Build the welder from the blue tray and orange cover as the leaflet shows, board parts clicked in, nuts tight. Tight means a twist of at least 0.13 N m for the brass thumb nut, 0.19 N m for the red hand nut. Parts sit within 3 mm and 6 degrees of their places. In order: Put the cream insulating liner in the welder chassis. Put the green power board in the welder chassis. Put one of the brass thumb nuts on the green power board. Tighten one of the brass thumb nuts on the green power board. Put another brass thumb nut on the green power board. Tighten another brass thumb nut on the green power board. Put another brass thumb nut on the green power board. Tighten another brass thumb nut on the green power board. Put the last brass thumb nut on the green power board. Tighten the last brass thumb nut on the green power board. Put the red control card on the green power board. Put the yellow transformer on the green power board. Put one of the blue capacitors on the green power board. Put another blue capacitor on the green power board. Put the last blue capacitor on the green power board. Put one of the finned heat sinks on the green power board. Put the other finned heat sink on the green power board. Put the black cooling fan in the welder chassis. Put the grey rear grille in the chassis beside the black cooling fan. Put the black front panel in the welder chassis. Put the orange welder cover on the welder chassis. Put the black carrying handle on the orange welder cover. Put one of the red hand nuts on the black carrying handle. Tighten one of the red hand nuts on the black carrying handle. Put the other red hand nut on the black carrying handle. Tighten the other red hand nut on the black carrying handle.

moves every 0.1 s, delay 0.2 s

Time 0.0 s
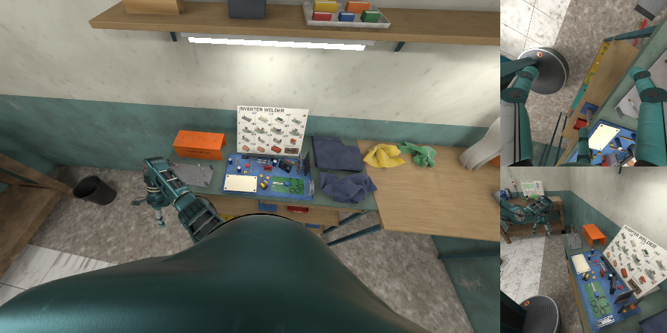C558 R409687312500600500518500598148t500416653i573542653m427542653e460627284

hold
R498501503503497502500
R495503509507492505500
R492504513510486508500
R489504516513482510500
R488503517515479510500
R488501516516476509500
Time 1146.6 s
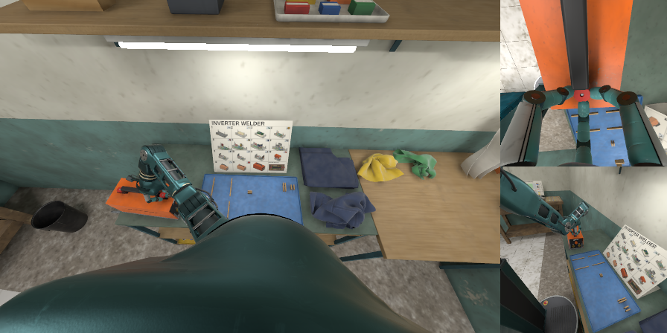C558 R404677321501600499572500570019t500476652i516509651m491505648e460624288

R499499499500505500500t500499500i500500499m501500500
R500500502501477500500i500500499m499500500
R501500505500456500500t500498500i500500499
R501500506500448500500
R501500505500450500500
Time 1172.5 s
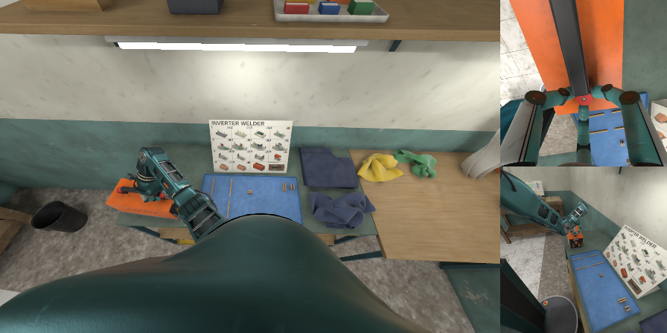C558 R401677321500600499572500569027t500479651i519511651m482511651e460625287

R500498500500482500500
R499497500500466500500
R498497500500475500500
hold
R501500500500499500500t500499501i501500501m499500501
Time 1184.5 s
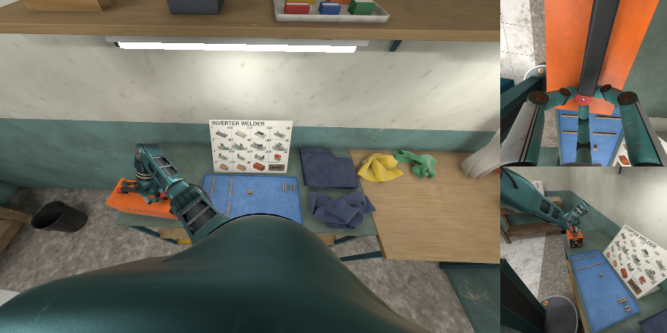C558 R401676321500600500546500589024t500479653i518511653m483510652e456619290

R500499500500509500500t500515493i480489488m520489488
R500499500500517500500t500515492i480488488m521488487
R500499500500521500500t500516491i478487486m522487485
R499498500500521501500t500513493i482490489m518490489
R499498500500513501500t500505498i494496497m506496497
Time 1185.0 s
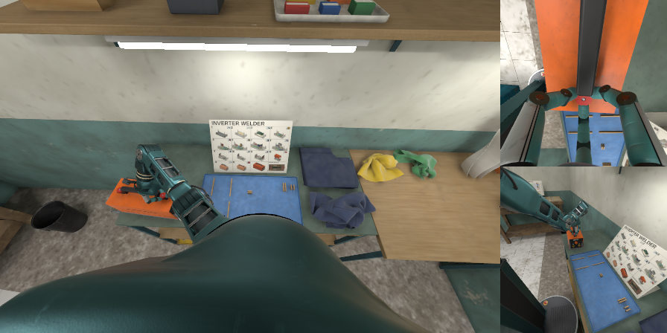C558 R401677321500600500554500584020t500482651i516509651m485509651e458622289

Rt500499500i501500500m499500500
Rt500499500i501501500m499501500
Rt500498500i501501500m498501500
Rt500498500i502501500
R500500500t500497500m499501500
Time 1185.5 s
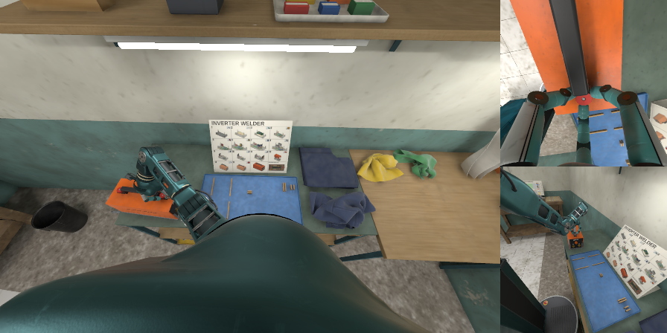C558 R401676321500600499572501569024t500480652i518510652m483510652e460625287

hold
R500501500500497500500t500498500
R500501500500482500500
R501500500500469499500
R500500500500477500500m498501500
R500500499500491500500i501501500
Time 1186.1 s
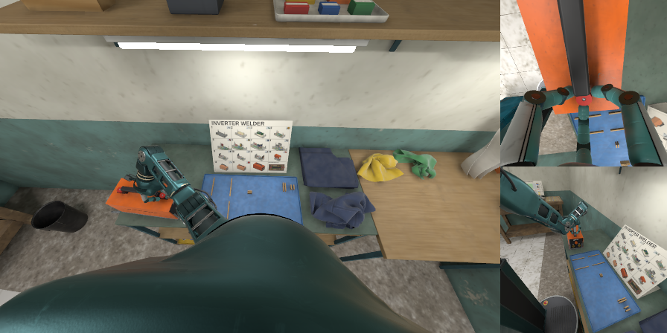C558 R401676321500600500563501577028t500477652i520511652m482511652e459623288

R501500499m498501500
hold
hold
Rt500499501
hold
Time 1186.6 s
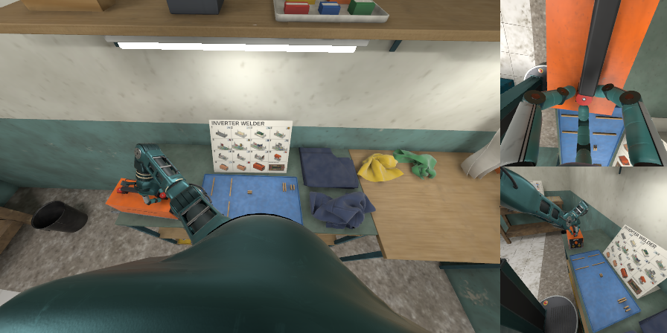C558 R401676321500600500545500589031t500476652i521512652m480512652e456619290

hold
Rm499501500
hold
R500500501t500505500i497498500m504498500
Rm504498500
Rt500505500i497498500
Rt500504500i496498500m504498500
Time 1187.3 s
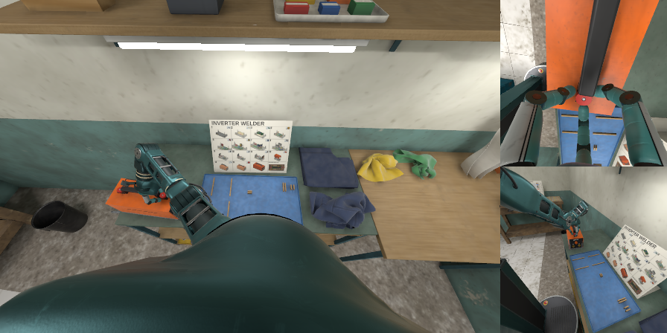C558 R401676321500600500546500589029t500478653i520512652m480511652e456619291

Rt500500499
Rt500512494i487492493m514492493
R500500500t500523487i475485482m526485482
Rt500528483i469482476m531482475
R499499499500504500500t500528483m531482475
R500498499500511500500t500522488i476486484m525485482
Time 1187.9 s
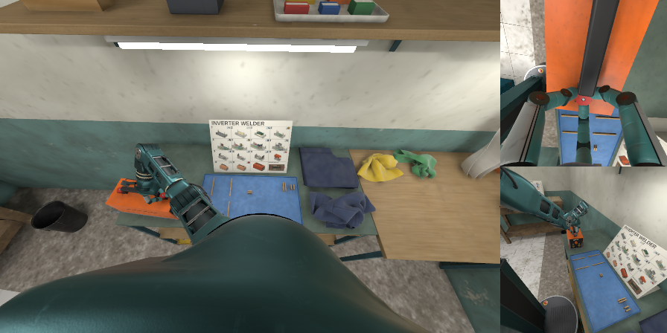C558 R401677321500600500546500589020t500482652i516509651m485509651e456619290

R500498500500516500500t500521489i477487485m524486484
R500498500500517500500t500524487i474485482m527484480
R500498499500513501500t500527484i471483478m531482476
R500498499500507501500t500529482i468481474m533480472
Rm533480472
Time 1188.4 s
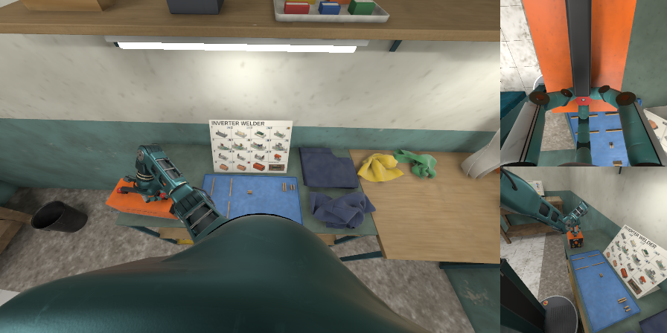C558 R401677321500600499565500576019t500482651i515509651m484509651e458622288

Rm533480472
Rm533480472
Rt500515493i482490490m519489489
Rt500499500i499500500m501500500
Ri501500500m499500500
Rt500499500i501501500m499501500
Rt500499499i501501499m499500499
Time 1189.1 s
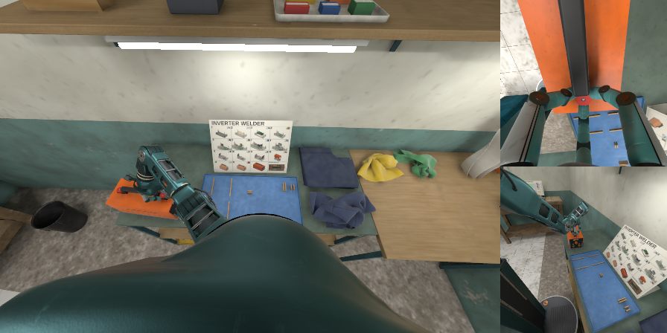C558 R401676321500600499567501574022t500480652i516509652m483510652e459624288

Rt500498499i501501499m499501499
R500501500t500497500i501501499
Rt500498500
hold
hold
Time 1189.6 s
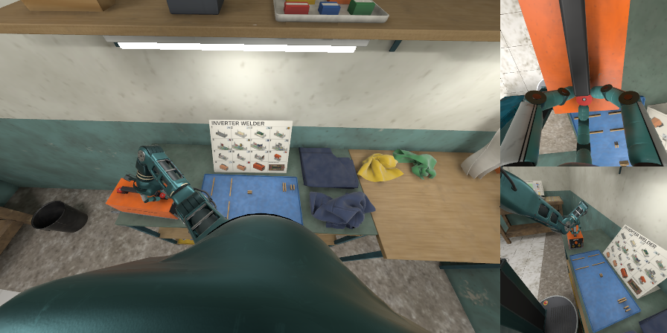C558 R401676321500600499567501574027t500478651i519511651m481511651e459624288

hold
R500500500500485500500
R500500500500473500500m499501500
R500499500500481500500t500498501i502501501m498501501
Rm498501501
hold
Ri502501501
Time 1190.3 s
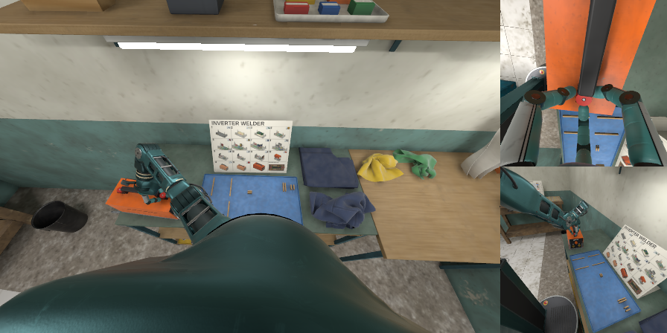C558 R401676321500600499547501588029t500477651i519511651m480511651e456619290

hold
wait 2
Ri499500500
hold
R500500501i500500501m499501500
Rt500504500i496498500m504498500
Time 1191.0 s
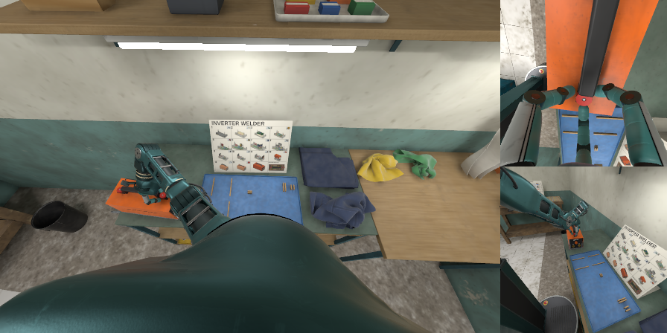C558 R401676321500600499546501589032t500476652i522512652m479512652e456619290

hold
Rt500504500i495497499
Rt500504500i496498500m504498500
Rt500507497i490494495m510494495
Rt500516492i480488488m521488487
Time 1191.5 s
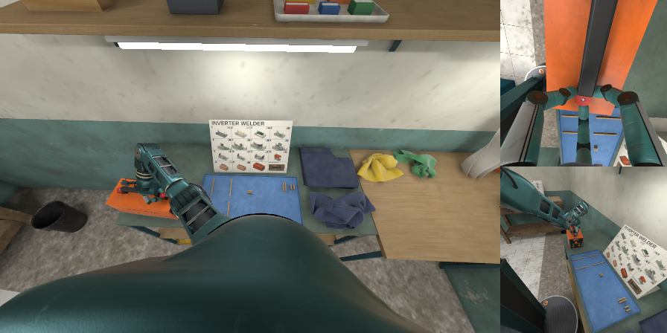C558 R401676321500600499546501589025t500479652i518511652m482510652e456619291

Rt500521488i473485481m527484481
Ri475486483m525485483
R500499500500504500500i474485482m526485482
R500499500500513500500t500520489m527484481
R500498500500520500500
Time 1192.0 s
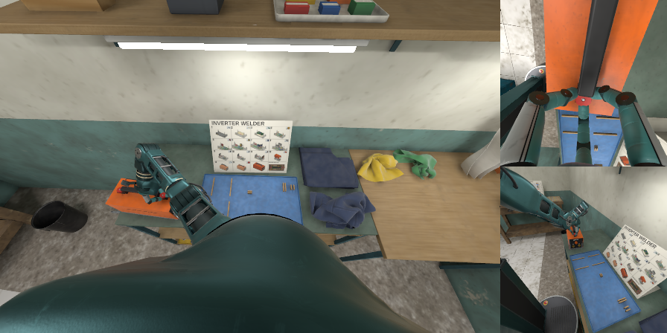C558 R401677321500600499546501589020t500482651i515509651m484509651e456619291

R500498500500522500500t500524486i471483478m530482477
R500499500500517500500t500527483i467481473m533481473
Rt500529480i464479469m536479469
Rt500529481
R500498500501501500500
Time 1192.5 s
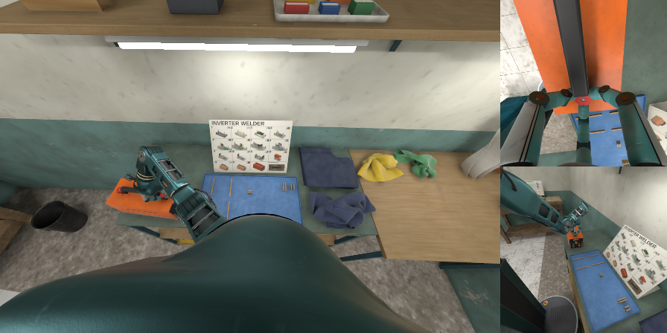C558 R401677321500600499571501571019t500482651i515509651m485509651e460624287

Ri465480470
hold
Rt500516492i480488488m520488488
Rt500499500i499500500m501500500
Ri501500500m499500500
Rt500499500i501501500m499501500
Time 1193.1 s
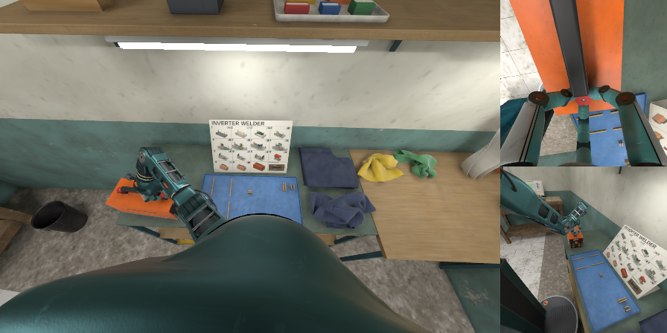C558 R401677321500600500571500570020t500482651i515509651m484509651e460625287

Rt500499499i501501499m499501499
Rt500498499i501501499m499501499
hold
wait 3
R499501501500482500500
R499501501500467500500
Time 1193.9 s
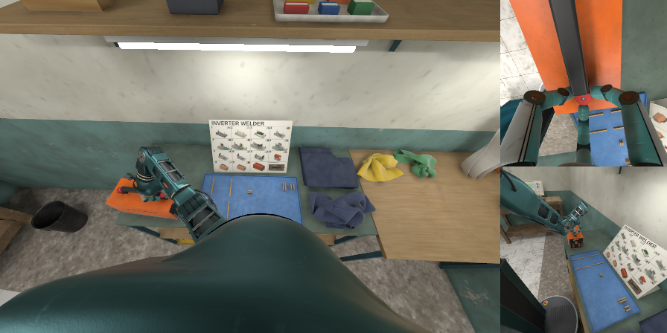C558 R401676321500600500572500569026t500478650i518511651m482511651e460625287

R500500500499476500500i501500500m499501500
R500500499499491500500t500501500
hold
R501499499
hold
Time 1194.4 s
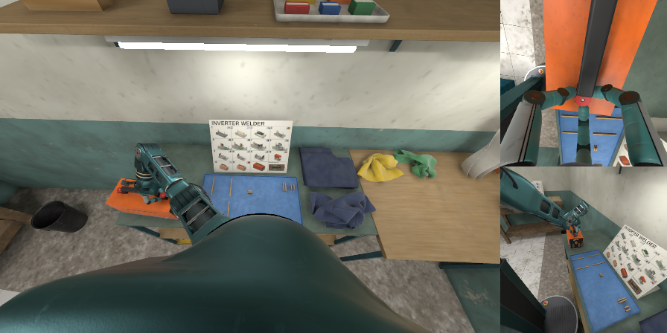C558 R401677321500600499546501589027t500478650i519511651m481511651e456619291

hold
hold
R501500500
R502500500t500498502i500500501m499500501
Rt500500502i498499501m501499501
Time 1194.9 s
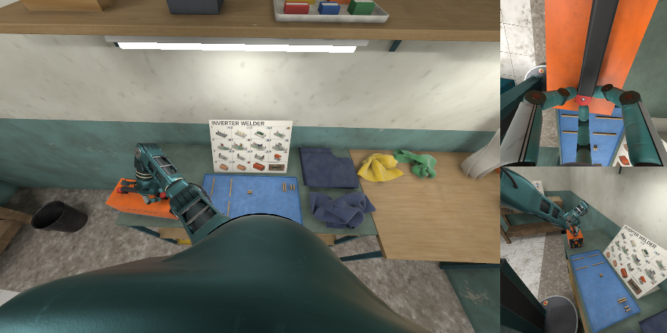C558 R401676321500600499546501589027t500479650i519511651m481511651e456619291

Rt500501501i498499501
Rt500504501i497498501m503498501
Rt500504500i496498500m503498500
Rt500501500i499500500m501499500
Rt500507496i491495495m508495496
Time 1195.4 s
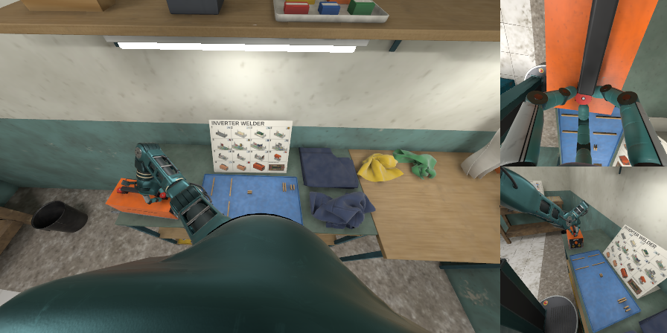C558 R401676321500600499546501589026t500478652i518511652m481511652e456619291

Rt500514492i482489489m517490490
R500500500500501500500t500520489i476486484m522487485
R500499500500508500500t500515493i481489489m517490490
R501499500500515500500t500515493
R501499500500518500500t500516492i480488488m518489489
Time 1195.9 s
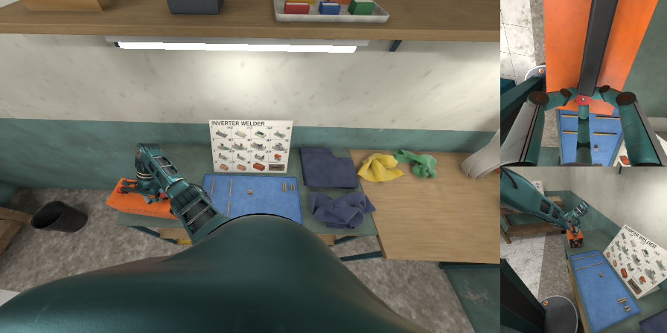C558 R401677321500600499546501589020t500481651i516509651m485509651e456619291

R500499500500517500500t500518491i477487486m521488487
R500499500500511500500t500520489i474485483m523487485
Rt500521489i473484482m524486484
Rt500522488m523487484
hold
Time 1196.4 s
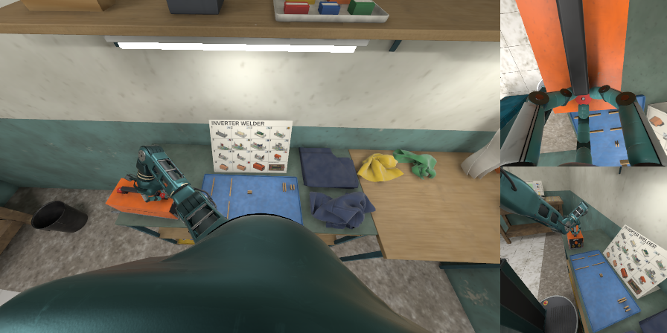C558 R401677321500600499568501573019t500481651i516509651m486508651e459624288

Rt500517492i479488487m518490489
Rt500506498i493496497m506496497
Rt500499500i501500500m499500500
Rt500499500
Rt500498500i501501500m499501500
Rt500498499i502501499m499501499
Rt500497499i503502499m498501499
Ri502501500
hold
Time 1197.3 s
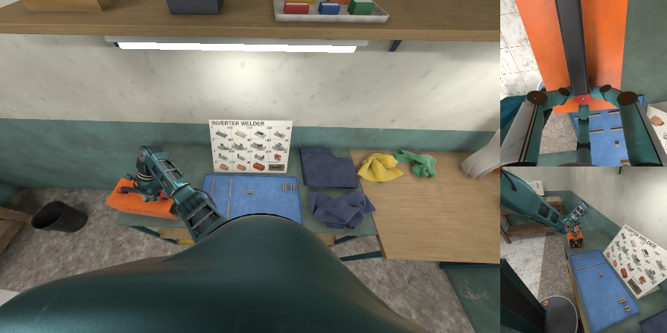C558 R401676321500600499568500573025t500478652i518510652m483510651e459624288

Rt500500501i501501501m498501501
Rt500499501i502501501m497502502
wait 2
R501500500500485500500m498501500
R500500500500472500500
R499499500500479501500t500499500
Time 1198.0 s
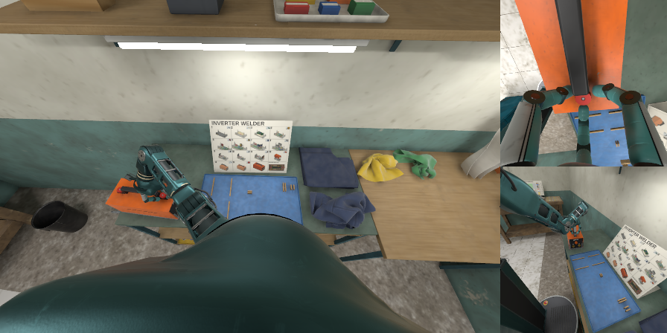C558 R401676321500600499566500575033t500475652i522512652m479512652e459624288

hold
hold
hold
hold
hold
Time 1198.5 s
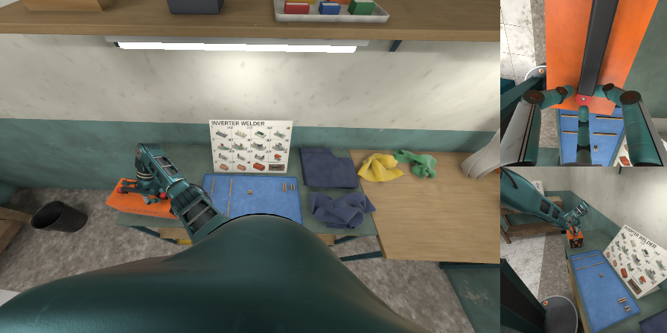C558 R401676321500600499546501589035t500474652i522513653m478513652e456619291

hold
hold
Ri501501500
R499500500t500502500i497499500m502499500
Rt500504500i496497500m504498500
Rt500504500
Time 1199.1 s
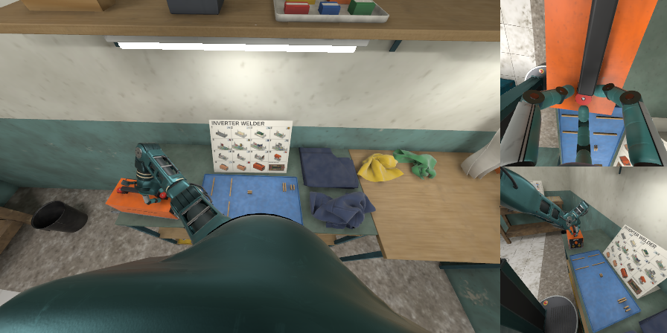C558 R401676321500600499546501589035t500474652i522513653m478513652e456619291

Rt500504500i495497500m504498500
Rt500504500m504498500
Rt500504500m504498500
Rt500509496i487492493m512493494
R500500500t500519490i475486483m524486485
R500500500500501499500t500523487i470483478m528484479
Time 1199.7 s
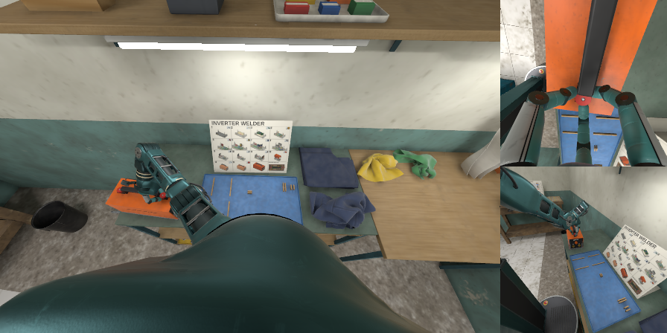C558 R401676321500600499546501589024t500480653i517510653m482510653e456619291

R500499500500508500500t500519490i475486483m524486484
R500499500501516500500t500517491i478487486m521488486
R500499500501520500500t500519490i476486484m524486484
R500499500500520500500t500522488i473484481m527484481
R500499500500513500500t500524486i469482477m531482477
